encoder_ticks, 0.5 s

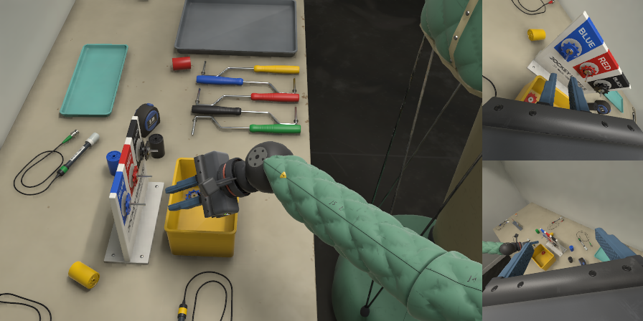R joints 40 71 -16 140 -109 57 30, 622 -269 1368, 74 53 -40, 57 -82 -3, 110. L joints 63 57 -90 121 10 -46 -69, 759 180 958, 78 -30 -54, 2 -86 51, 22. Torso joints 788. Camera 782 883 1762, -15 -69 -71, -98 21 0
2509,2856,1862,3642,811,2693,2386,110,2763,2695,1027,3420,2158,1520,1260,22,788

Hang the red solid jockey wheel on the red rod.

2507,2857,1862,3642,811,2692,2386,110,2795,2673,1040,3422,2369,1403,1345,22,789
